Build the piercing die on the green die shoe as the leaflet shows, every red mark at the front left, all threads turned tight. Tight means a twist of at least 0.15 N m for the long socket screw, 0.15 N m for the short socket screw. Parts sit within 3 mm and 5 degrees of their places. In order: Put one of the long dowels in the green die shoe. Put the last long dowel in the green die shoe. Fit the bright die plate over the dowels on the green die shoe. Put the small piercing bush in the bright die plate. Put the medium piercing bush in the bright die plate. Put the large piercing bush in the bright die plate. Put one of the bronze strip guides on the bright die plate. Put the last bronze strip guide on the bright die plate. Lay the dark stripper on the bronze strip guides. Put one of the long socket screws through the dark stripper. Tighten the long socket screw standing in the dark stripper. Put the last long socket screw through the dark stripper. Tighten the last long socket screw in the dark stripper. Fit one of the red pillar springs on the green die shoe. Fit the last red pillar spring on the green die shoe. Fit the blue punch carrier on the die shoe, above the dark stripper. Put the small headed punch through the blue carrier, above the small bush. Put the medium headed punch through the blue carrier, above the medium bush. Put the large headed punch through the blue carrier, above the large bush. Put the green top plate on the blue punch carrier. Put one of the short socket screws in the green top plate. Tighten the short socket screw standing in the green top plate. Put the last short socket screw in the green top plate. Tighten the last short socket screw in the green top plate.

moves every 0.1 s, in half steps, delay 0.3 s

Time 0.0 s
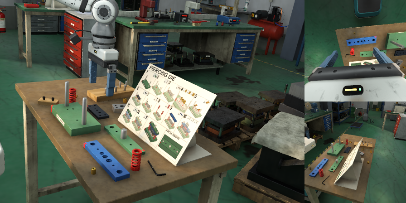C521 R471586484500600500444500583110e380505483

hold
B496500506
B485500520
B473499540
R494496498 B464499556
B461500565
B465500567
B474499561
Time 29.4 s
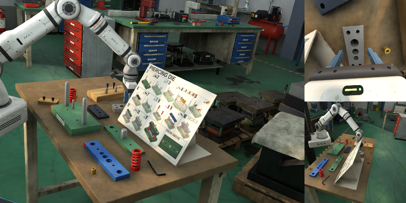C521 R487656620499600499470500595074e418541595

R500508500
hold
R500500500500500500460
R500500500500500500460
R500500500500500500460
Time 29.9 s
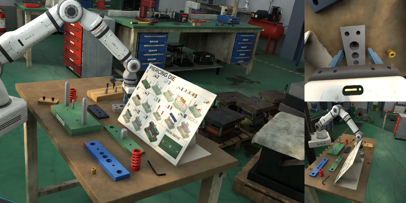C521 R487660620499600499470500595074e419543595

R500498500500500500460
R500498500500500500460
R500500500500500500460
R500500500500500500490
R500500500500500500490
R500500500500500500490
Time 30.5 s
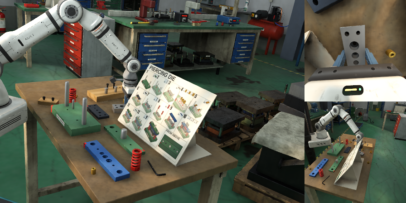C521 R487660620499600499470500595056e419543595

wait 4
R500482500
R498464498
R498436498
R494418496502498500500
R482402485502482500500
R467404471500466500500
R453418461500454498500
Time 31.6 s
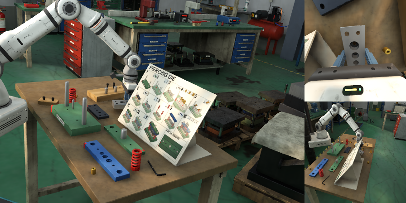C521 R487650620499600500469500595056e416538593

R445438458500448500500
R447450458500448500500
R449456459500448500500
R449462459500446500500
R449468459500446500500
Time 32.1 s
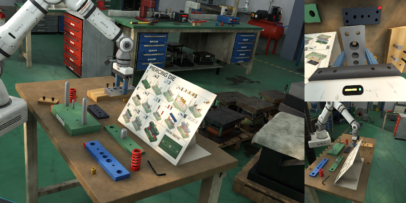C521 R475633610499600500433500574056e401523586

R449472461500446500500
R451476461500446500500
R449480461500448500500
R449486459500448500500
R447490456500448500500
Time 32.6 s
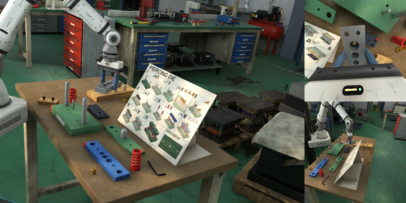C521 R460626599499600500404499527056e388514579

R445494456500446500500
R443498454500446500500
R441502454500448500500
R437510450500448500500
R437516450500452500500
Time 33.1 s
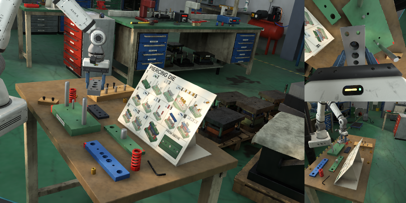C521 R447626588500600500402500481056e376508573

R447524458500462500500
R461530469498476500500
R478530483498488500500
R492522494
R500508500
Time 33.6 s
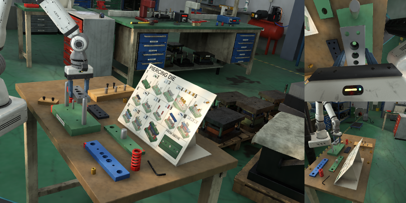C521 R432635576500600500417500445056e369506570

hold
hold
R498492500
hold
R498498500
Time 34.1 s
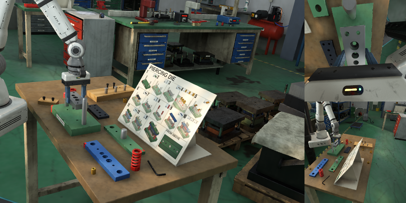C521 R431637576500600500417500444056e372507570

R500502500
R500502500
R500502500
R498502498
R498500498
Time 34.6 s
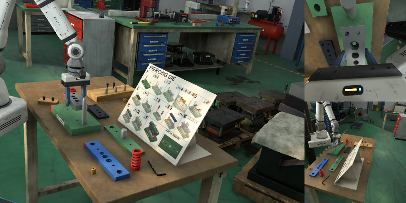C521 R432639576500600500417500444056e373507570

R500502500
R500504500
R500500500
hold
hold
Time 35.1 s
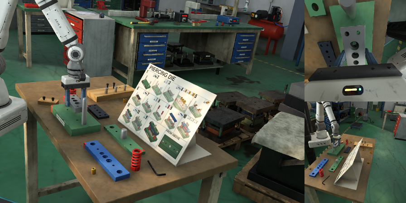C521 R431642576500600500417500444056e376508570

hold
R500508500
R498522500
R498530500
R500526500
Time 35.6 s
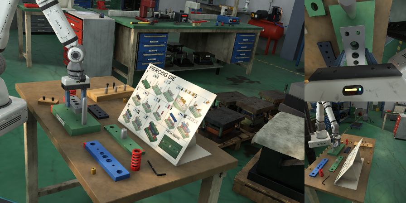C521 R432643576500600500417500444056e377509570

R498518500
R500510500
hold
R500494500
hold
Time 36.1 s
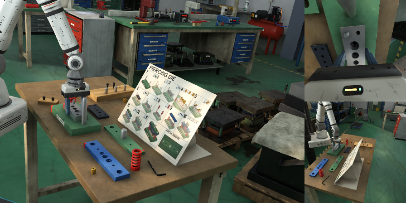C521 R431652576500600500417500444056e385512571

hold
hold
R500502500500500500511
hold
hold
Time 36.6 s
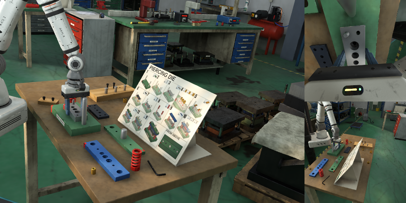C521 R431652576500600500417500444056e385512571

hold
hold
hold
R498490500
R498474500
R498452500
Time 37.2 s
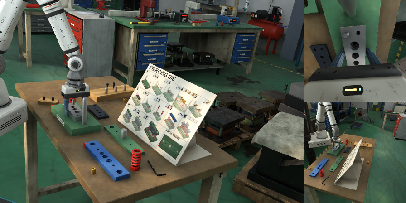C521 R431652576500600500417500444067e386512571

R500432500
R504416494500502500467
R509406482
R517412462500506500500
R530428441500512500500
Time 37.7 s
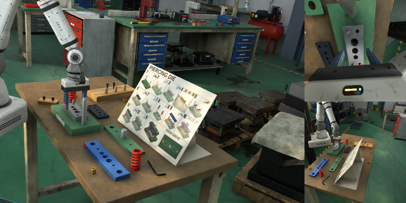C521 R431640576500600500417500444067e372507570

R540448421500516502500
R545464411500520502500
R547476407500522500500
R547482405500522500500
R547486403498522500500
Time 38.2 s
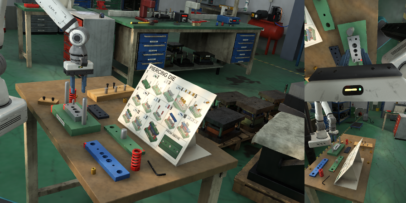C521 R439621561500600500412500453034e365505565

R545494403498524500500
R543504403498526500500
R543514401498526500500
R539524401498526500500
R535532403500526500500
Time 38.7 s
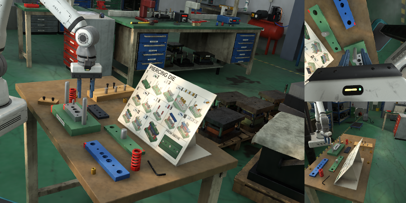C521 R452617533500600500403500475034e377509557

R533540407500526500500
R531550411498526500500
R526558413498524500500
R524562415498522498500
R524564415498520498500
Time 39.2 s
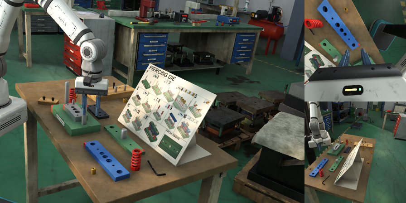C521 R460625510499600501400499497034e391518543

R524562419498518500500
R520562429498514500500
R516558446500510500500
R509550466
R504542486498502498500
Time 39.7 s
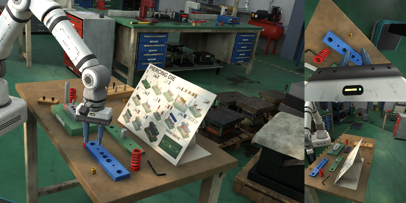C521 R467641487499600500401499516034e403532528

R500528498
R500512500
hold
hold
hold
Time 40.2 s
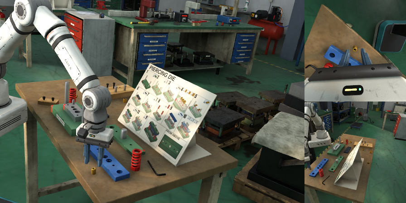C521 R468652481500600500402500520034e407537524

R502510502
R502522502
R502526502
R502522502
R500512502
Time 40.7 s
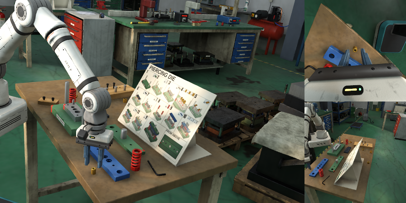C521 R468655481500600500402500519034e408539524

R500504500
hold
R500500500500500500466
hold
hold
hold
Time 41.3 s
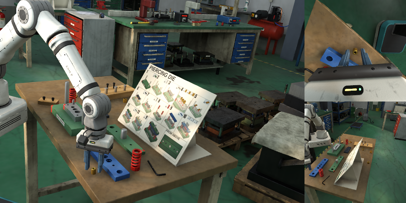C521 R468658481500600500402500519034e409540523

hold
hold
hold
hold
R500482502
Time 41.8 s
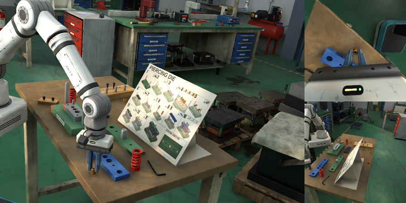C521 R468658481500600500402500519014e409540523

R498462506
R489450526
R481446547
R474438565
R470434575
R468432577
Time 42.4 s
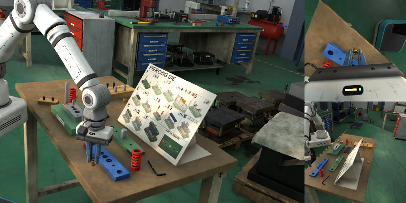C521 R466648487500600500402500519014e404533528

R466432579
R468430579
R468432579
R466438583
R464444587
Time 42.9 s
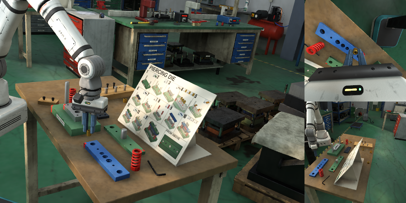C521 R457628509500600499402500519014e390517543

R461452591
R461462593
R461474597
R461484599
R459494601
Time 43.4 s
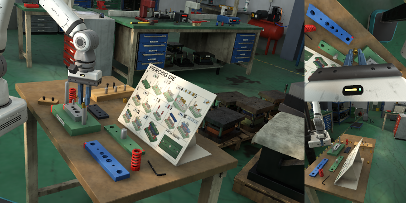C521 R447615533500600499402500519014e373508557

R459504601
R459514601
R461522599
R461526597
R461534595
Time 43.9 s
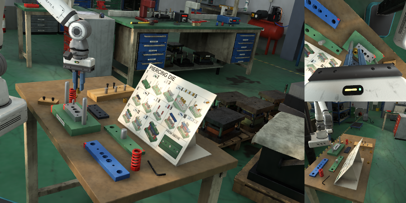C521 R437615558500600499402500519014e360504565

R468554579
R478574559
R489580534
R498574514
R500556504
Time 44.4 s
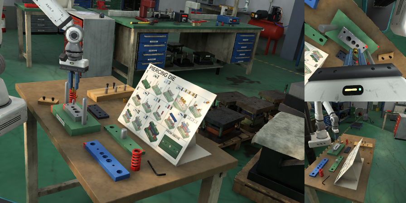C521 R428627580500600499402500519014e361505569

R500538500
R500520500
hold
hold
hold
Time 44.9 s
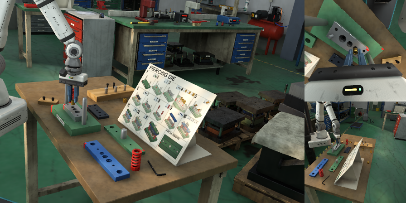C521 R428641581500600499402500519014e373507572

R500504500
R500510498
R500512498
R500510500
R500508500
R502510500
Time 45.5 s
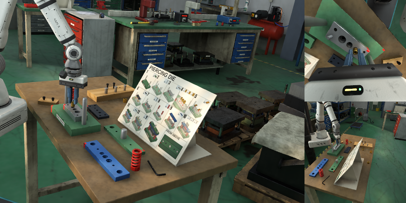C521 R428643581500600500402500519014e374508572

R500514500
R500516500
R500512500
hold
hold
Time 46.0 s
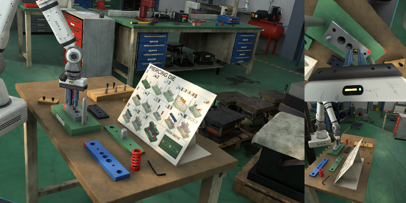C521 R428646581500600499402500519014e378509573

R500500500500500500512
hold
hold
hold
hold
hold
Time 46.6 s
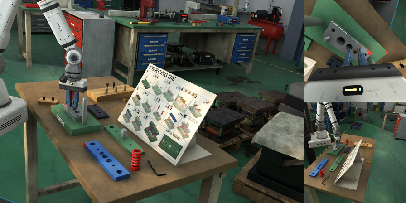C521 R428647581500600500402500519026e378509573

R500496500
R500482500
R502466500500500498511
R506450508
R515444520
R535466545
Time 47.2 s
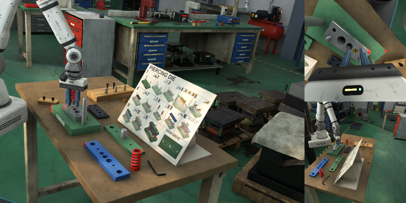C521 R428643581500600500402500519026e375508572

R554494566
R566510578500500502500
R566512580
R564512578
R566514578
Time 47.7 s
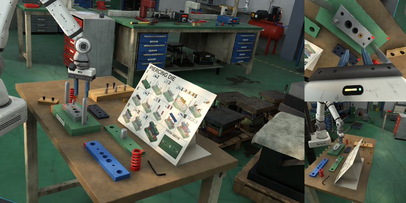C521 R439636594500600499402500519037e378509577

R566514578
R564514580
R564514580
R564514578
R566514578
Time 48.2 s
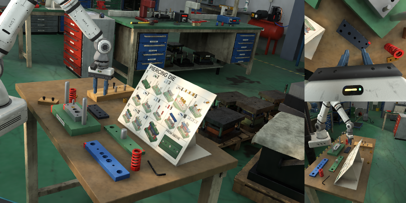C521 R456640616500600499402500519037e393518588

R564512578
R564512576
R560514572
R548522557
R535530543
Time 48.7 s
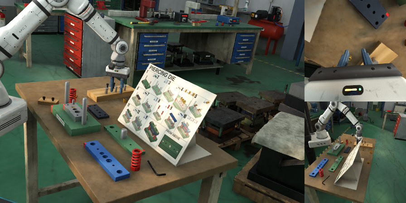C521 R476644639500600499402500519037e407532601

R519530523
R506528506
R500516500
hold
hold
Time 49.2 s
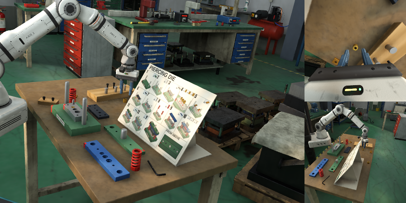C521 R482651646500600499402500519037e414543607

hold
R500512498
R500524498
R498528500
R500524500
R500514500
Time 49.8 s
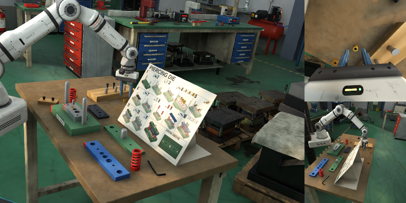C521 R482654646500600499402500519037e415544608

hold
hold
R498498500500500502462
hold
hold
hold
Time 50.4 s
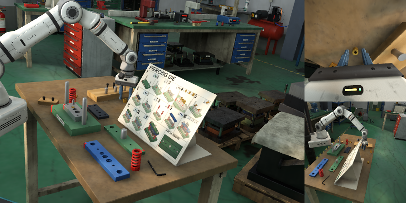C521 R482658646500600499402500519037e416546608

hold
hold
hold
hold
R500484496
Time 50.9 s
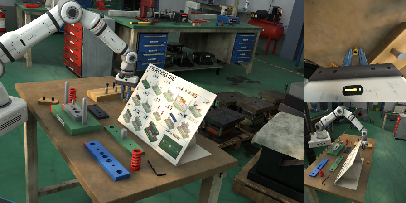C521 R482658646499600499402499519019e416546608

R494466490
R477464469
R460472445
R448476427
R440476416
R436476412
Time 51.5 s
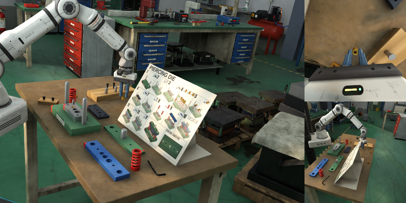C521 R477651640499600500402500519019e411538604

R436478412
R436478412
R436478412
R436476412
R438476412
